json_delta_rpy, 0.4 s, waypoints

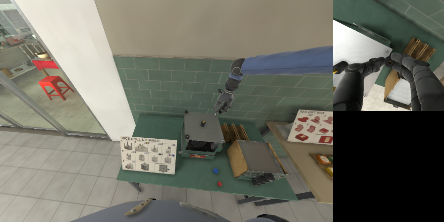R 786 -353 350, -1 0 -100, 39 -92 -1, 15, tips 0 -19 175, 15 15 176, -15 21 178. Base. Camera 139 0 975, 70 7 -71, 10 -100 -1

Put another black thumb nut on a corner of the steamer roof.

{"arm": {"position": {"x": 12.2, "y": 15.6, "z": -16.6}, "grip": 0.00, "thumb": {"thumb_x": 0.0, "thumb_y": 15.8, "thumb_z": -6.6}, "index": {"index_x": 0.0, "index_y": -5.2, "index_z": -2.0}, "middle": {"middle_x": 0.0, "middle_y": -21.7, "middle_z": -8.9}}, "base": {"forward": 0.1, "left": 0.0, "turn_left": 0.0}}
